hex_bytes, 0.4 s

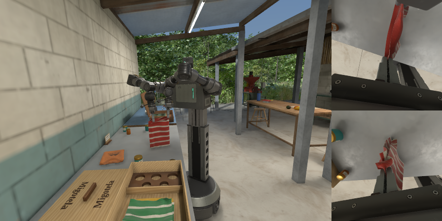R -125 337 1318, 7 99 -8, -8 9 99, 3. L 4 311 1328, -6 99 -10, -8 9 99, 2. Base. Camera 602, -1 19 98, 100 5 0

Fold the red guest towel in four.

7CB7755498707E57FCFFF82E77354986F81D805F4C800800800
